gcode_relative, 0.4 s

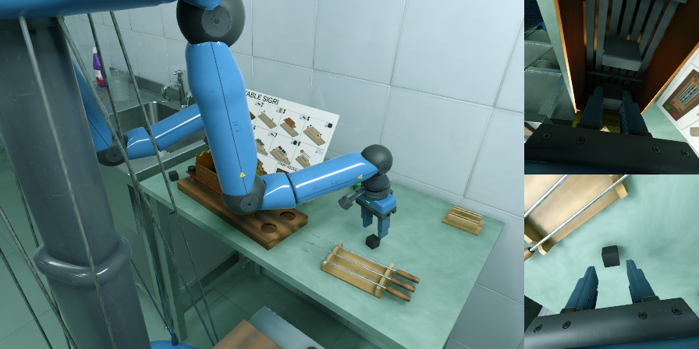R 324 -542 66, 15 -13 -98, 62 78 0, 45. L 371 -134 116, -17 -35 -92, 90 -44 0, 27. Base. Camera -522 -521 704, 81 29 -51, 34 -94 0

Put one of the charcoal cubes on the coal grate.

T2 G91 G1 X-0.5 Y0.0 Z-14.9 A0.3 B-0.3 C0.4 S42.0
